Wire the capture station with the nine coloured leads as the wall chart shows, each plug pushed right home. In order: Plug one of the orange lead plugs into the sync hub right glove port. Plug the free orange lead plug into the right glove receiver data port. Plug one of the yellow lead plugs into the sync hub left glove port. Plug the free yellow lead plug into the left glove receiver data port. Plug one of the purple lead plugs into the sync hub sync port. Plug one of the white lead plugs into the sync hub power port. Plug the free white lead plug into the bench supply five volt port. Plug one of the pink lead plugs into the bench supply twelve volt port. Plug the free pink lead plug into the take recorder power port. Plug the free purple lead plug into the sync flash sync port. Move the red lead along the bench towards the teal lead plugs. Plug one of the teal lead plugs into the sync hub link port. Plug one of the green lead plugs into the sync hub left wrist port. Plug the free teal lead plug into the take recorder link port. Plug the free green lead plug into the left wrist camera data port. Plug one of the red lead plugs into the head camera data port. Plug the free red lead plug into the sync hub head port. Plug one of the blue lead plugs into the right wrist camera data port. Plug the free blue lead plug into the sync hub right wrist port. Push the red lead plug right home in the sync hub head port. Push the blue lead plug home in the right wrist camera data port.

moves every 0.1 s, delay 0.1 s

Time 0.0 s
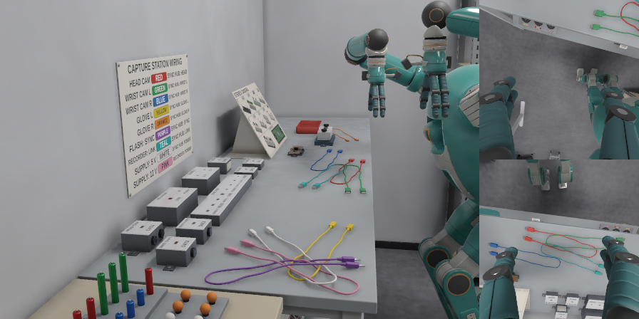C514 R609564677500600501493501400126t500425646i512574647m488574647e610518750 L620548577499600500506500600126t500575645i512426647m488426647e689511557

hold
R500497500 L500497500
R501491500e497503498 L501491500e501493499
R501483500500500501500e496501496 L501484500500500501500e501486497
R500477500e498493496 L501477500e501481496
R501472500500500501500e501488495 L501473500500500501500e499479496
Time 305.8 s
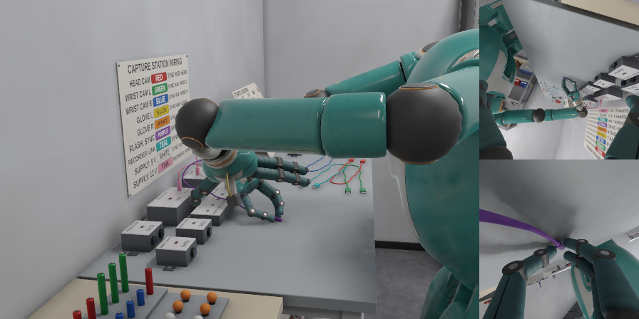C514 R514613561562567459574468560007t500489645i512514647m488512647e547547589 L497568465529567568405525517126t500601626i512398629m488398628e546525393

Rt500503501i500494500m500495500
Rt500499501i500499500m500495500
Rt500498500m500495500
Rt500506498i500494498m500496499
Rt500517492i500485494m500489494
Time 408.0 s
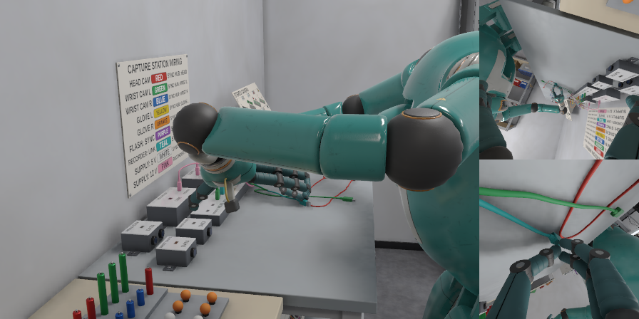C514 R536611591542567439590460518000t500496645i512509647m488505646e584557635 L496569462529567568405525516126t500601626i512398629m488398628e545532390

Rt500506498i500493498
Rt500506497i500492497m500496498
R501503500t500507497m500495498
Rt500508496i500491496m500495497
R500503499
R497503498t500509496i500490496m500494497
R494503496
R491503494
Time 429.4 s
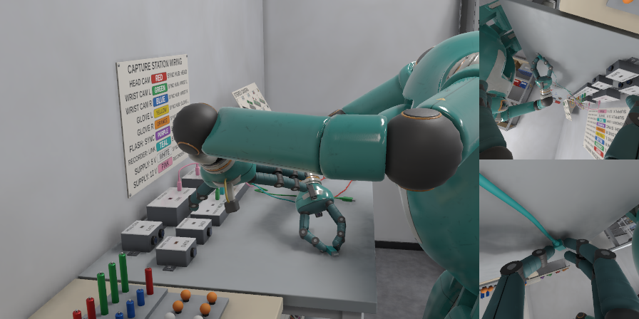C514 R541613509518566427596473499012t500486645i512515647m488514647e568565616 L496569462529567568405525516126t500601626i512398629m488398628e545532390

Rt500499501i500499500m500495500
Rt500498500m500494500
Rm500494500
Rt500506498i500494498m500496498
Rt500517493i500486495m500489494
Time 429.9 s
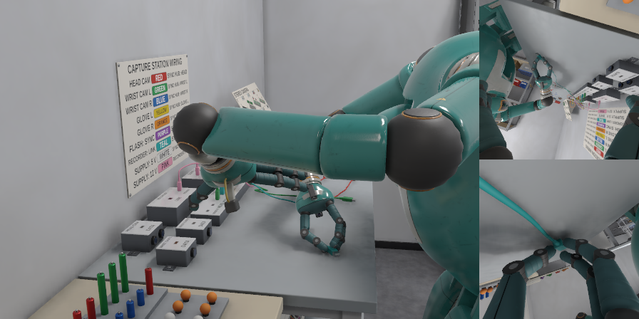C514 R541613509518566427596472499006t500487645i512514647m488506647e568565616 L496569462529567568405525516126t500601626i512398629m488398628e545532390

Rt500527486i500477490m500483490
Rt500527484i500474488m500483490
R501504501i500472487
R502500501t500524485i500473487
R502495501
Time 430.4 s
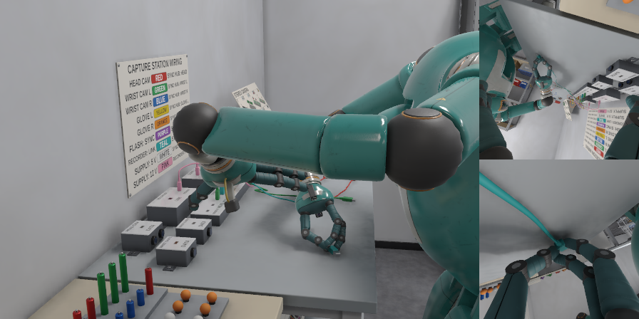C514 R541613509518566427596472499000t500492643i512515647m488497641e568565616 L496569462529567568405525516126t500601626i512398629m488398628e545532390

R500485502t500523486i500471486
R498475505t500518490i500474488m500493496
R498466513t500513494i500479491m500497499
R497461521t500508497i500483493m500501501
R495457527
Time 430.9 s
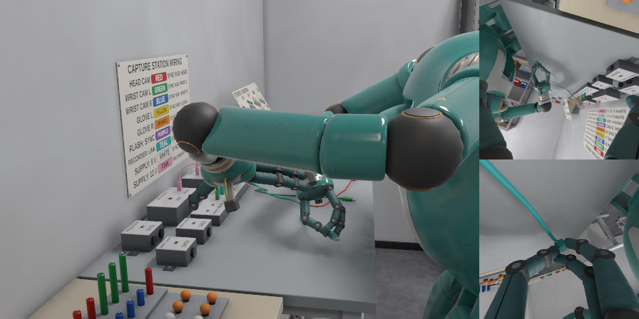C514 R541601514518567428596473499000t500492644i512515647m488498642e568557622 L496569462529567568404525517126t500601626i512398629m488398628e545532390

R495454531t500511495i500482493m500498499
R495453533
R495454533t500514493i500480491m500496497
R494454533t500517491i500477490m500494496
R494454533t500520489i500475488m500492495
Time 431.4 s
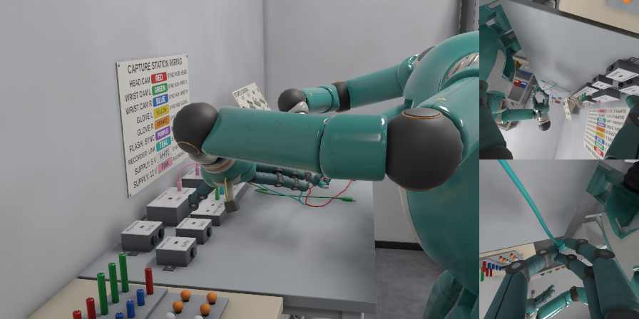C514 R537575531518567428596473498000t500491644i512515647m488498642e572541634 L496569462529567568405525517126t500601626i512398629m488398628e545532390

R494454533t500522487i500473486m500490494
R494455533500499500500t500524486i500470485m500489494
R492458535501499501500m500489494
R489462538502498502500
R484469542504497504500i500469484
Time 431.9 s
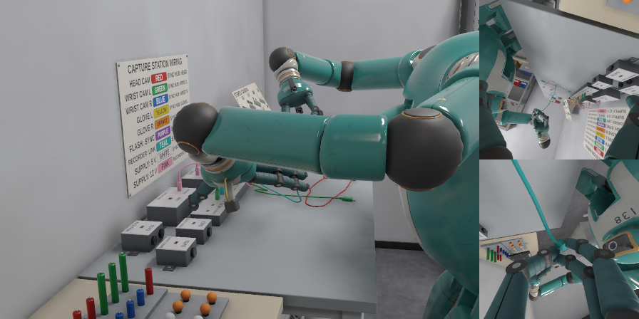C514 R532549553518568429597474500000t500492644i512515647m488496641e577528640 L496569462529567568405525516126t500601626i512398629m488398628e545532390

R481475546506496505500
R479478548507495506500
R478479548507495507500
R477480549508495507500
R477481549508495507500
